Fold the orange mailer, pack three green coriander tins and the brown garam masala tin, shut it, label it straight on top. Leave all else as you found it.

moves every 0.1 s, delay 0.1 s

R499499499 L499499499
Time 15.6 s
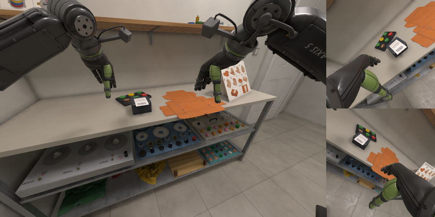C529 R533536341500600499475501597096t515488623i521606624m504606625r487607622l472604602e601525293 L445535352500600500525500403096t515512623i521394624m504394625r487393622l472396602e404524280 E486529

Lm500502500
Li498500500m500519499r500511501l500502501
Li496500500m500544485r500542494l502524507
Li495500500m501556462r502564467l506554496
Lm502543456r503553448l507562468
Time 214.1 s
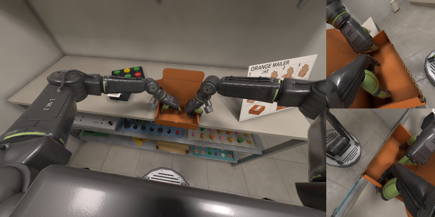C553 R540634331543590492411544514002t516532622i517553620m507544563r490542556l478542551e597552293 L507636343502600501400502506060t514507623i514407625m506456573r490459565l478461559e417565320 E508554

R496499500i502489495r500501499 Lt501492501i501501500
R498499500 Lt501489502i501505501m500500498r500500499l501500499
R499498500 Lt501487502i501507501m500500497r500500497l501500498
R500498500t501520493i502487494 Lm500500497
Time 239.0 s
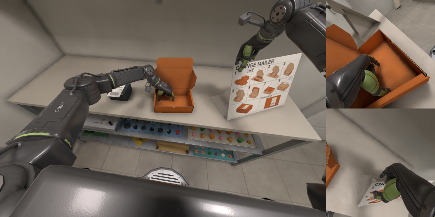C554 R584577366494597475522526594029t515516624i515577625m506543574r490541566l478539559e605544286 L499636368500600501400500506054t516500624i514405625m506456573r490459565l479461559e425570320 E508554

R500483507
R500482507
R498478504
R497472498501498500500e495485501
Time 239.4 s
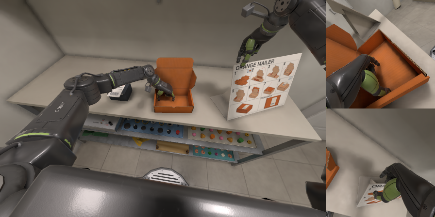C554 R585572369494597475522526594029t515516624i515577625m506543574r490541566l478539559e602541288 L499636368500600501400500506054t516500624i514405625m506456573r490459565l479461559e425570320 E508554

R491476486504494500500e510490488
R485490470507490501500
R479502459509487502500
R476508455510485502500
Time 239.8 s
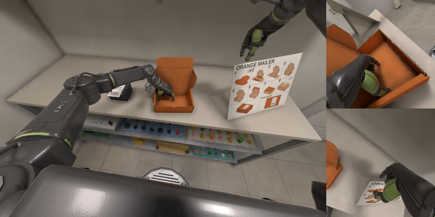C554 R582563363495598480514521597029t515516624i515577625m506543574r490541566l478539559e607538283 L499636368500600501400500506054t516500624i514405625m506456573r490459565l479461559e425570320 E508554

R474515456511482502500
R473527463512479503500
R474538473513478503500e521524464
R478546484513479503500e516523469
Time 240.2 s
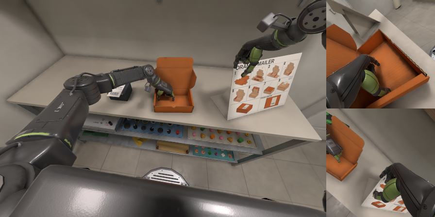C554 R571570346496600496488504599029t515516624i515577625m506543574r490541566l478539559e620547267 L499636369500600501400500506054t516500624i514405625m506456573r490459565l479461559e425570321 E508554

R481551493512480503500e511523474
R483552498512480503500
R484549499512481502500
R487541499510485502500
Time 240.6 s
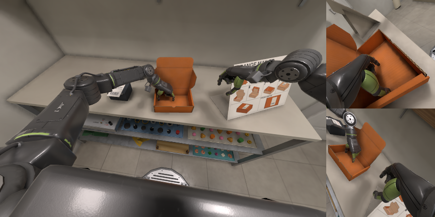C554 R563591342490599513459485590029t515516624i515577625m506543574r490541566l478539559e625556256 L499636369500600501400500506055t516500624i514405625m506456573r490459565l479461559e425570321 E508554

R490530499507489501500
R495515500
R498504500501499500500
hold
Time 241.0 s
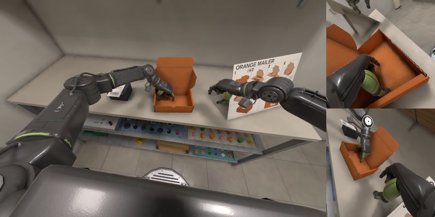C554 R559604342486597521445475580029t515516624i515577625m506543574r490541566l478539559e625562253 L499636369500600501400500506055t516501624i514405625m506456573r490459565l479461559e425570321 E508554

hold
L496501498
L497490497
L499476496500497499500
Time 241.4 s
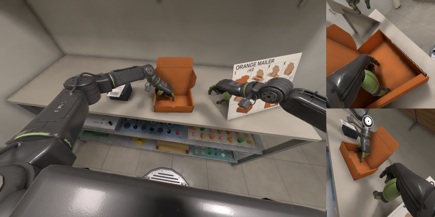C554 R559604342486597521445474580029t515516624i515577625m506543574r490541566l478539559e625562253 L499635368500600500400500506054t515500624i514404625m506456573r490459565l479461559e425570320 E508554

L501463492500494500500t500501500m500500502r500500501l500500501e487476501
L499457487500490501500e483468500
L499470490500492500500m500500501
L498489496
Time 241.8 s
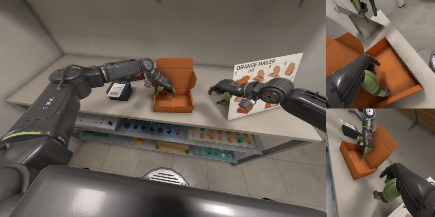C554 R559604341486597521445474580029t515516624i515577625m506543574r490541566l478539559e626562251 L499622365499600500400499497055t515501624i515406625m506456574r490459566l479461560e419561319 E508554

hold
L499499500500500500500
L500491497500498500500
R499498498 L499479495500495500500
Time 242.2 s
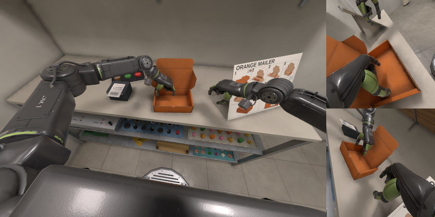C554 R559604341486597521445475580029t515516624i515577625m506543574r490541566l478539559e626562252 L499620364500600500400500494055t515501624i515406625m506456574r490459566l479461560e417559319 E508554

L484477491500488500500
L464483485500482500500
L450488482500478500500e449481474
L446490483500477500500e450482469
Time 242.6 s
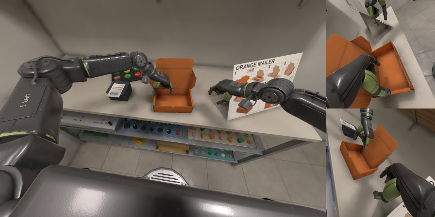C554 R559604341486597521445474580029t515516624i515577625m506543574r490541566l478539559e625562252 L492612360499600500403499478055t515501624i515406625m506456574r490459566l479461560e406553315 E508554

L447491490500477500500e459488470
L448492500499478500500e466493471
L449492511499478500500e474495475
L451494519499479500500
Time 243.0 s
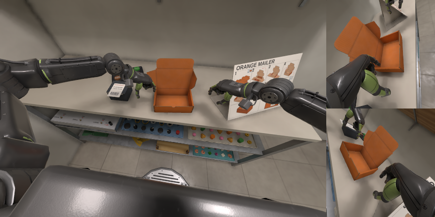C554 R559604341486597521445474580029t515516624i515577625m506543574r490541566l478539559e626562252 L469608357500600501416500446055t515501624i515406625m506456574r490459566l479461560e388547302 E508554

L458494520500482500500
L467496517500486501500
L480497510500492501500
L493498503
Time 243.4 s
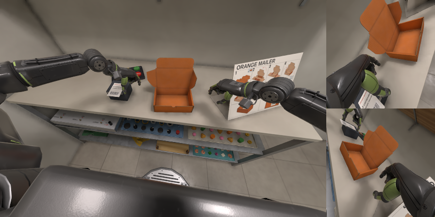C554 R559603341486597521445475580029t515516624i515577625m506543574r490541566l478539559e626561252 L451606364500600500433500425055t515501624i515406625m506456574r490459566l479461560e381546295 E508554

hold
L501499499
hold
Li500499500m500500502
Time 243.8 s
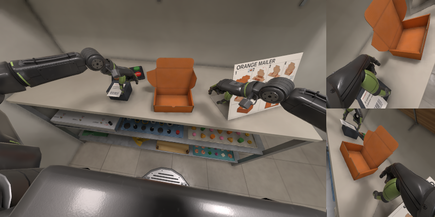C554 R559604341486597521445475580029t515516624i515577625m506543574r490541566l478539559e626561252 L449606366500600500435500424055t515501624i515406625m506456574r490459566l479461560e381546294 E508554

Lt500503500i503495500m499498515
Lt500507500i506492500m499482538
Lt500510499i506493500m500451547
Lt500508499i506494499m501442535
